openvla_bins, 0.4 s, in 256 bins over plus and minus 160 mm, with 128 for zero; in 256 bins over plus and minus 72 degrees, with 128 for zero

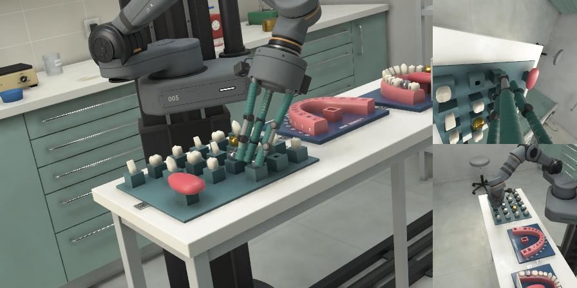R 63 23 1048, -30 95 1, 0 1 -100, 27. Base. Camera 390, -14 -94 -32

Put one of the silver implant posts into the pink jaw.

129 129 129 139 148 111 54 128 128 128
